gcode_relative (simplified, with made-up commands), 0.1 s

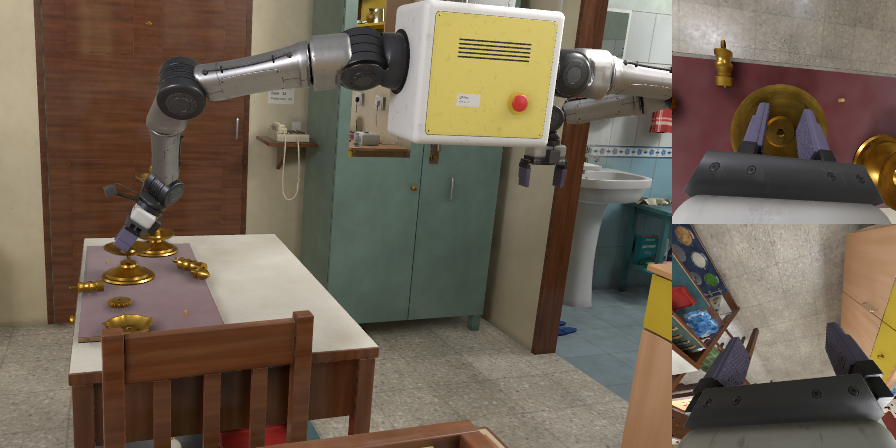R 260 -366 288, 0 0 -100, 0 -100 0, 94. L 345 722 103, 1 57 -82, 100 -1 0, 36. Base. Camera -1295 629 560, 94 -26 -23, -25 -97 6

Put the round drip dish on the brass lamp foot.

T2 G91 G1 X0.6 Y0.3 Z-1.8 A0.0 B0.0 C0.0 S0.0
